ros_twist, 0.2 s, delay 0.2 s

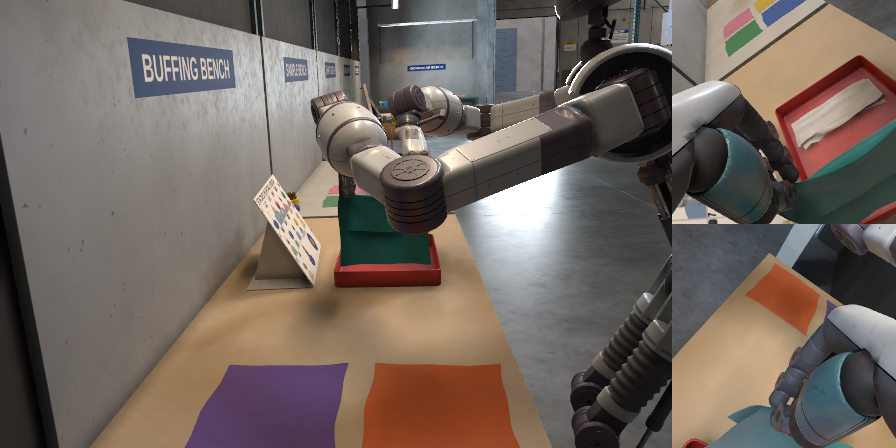R 532 -16 278, 0 -1 -100, -23 97 0, 0, tips 21 51 152, 30 67 154, 6 65 153. L 715 30 280, 0 0 -100, -23 97 0, 0, tips 22 -51 151, 30 -69 154, 6 -66 152. Base. Camera 208 1539 586, 33 -91 -24, -94 -33 -5

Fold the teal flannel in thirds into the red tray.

right_twist: {linear: {x: 0.019, y: -0.119, z: 0.002}, angular: {x: 0.00, y: 0.00, z: 0.00}}
right_gripper: {position: 0.000}
right_thumb: {thumb_x: 0.000, thumb_y: 0.000, thumb_z: 0.000}
right_index: {index_x: 0.000, index_y: 0.000, index_z: 0.000}
right_middle: {middle_x: 0.000, middle_y: 0.000, middle_z: 0.000}
left_twist: {linear: {x: 0.019, y: -0.120, z: 0.001}, angular: {x: 0.00, y: 0.00, z: 0.00}}
left_gripper: {position: 0.000}
left_thumb: {thumb_x: 0.000, thumb_y: 0.000, thumb_z: 0.000}
left_index: {index_x: 0.000, index_y: 0.000, index_z: 0.000}
left_middle: {middle_x: 0.000, middle_y: 0.000, middle_z: 0.000}
cmd_vel: {linear: {x: 0.000, y: 0.000}, angular: {z: 0.00}}
